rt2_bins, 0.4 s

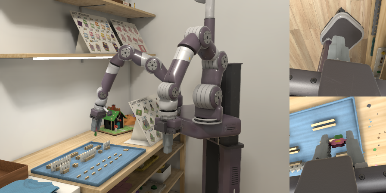R 449 -416 119, 18 -19 -97, -74 -68 0, 30. L 300 299 193, 0 0 -100, 48 -88 0, 0. Base. Camera 744 1283 550, -33 -93 -14, -94 34 -1

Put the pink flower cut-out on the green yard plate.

0 95 71 162 129 129 118 255 128 128 128 128 128 128 255 128 128 128
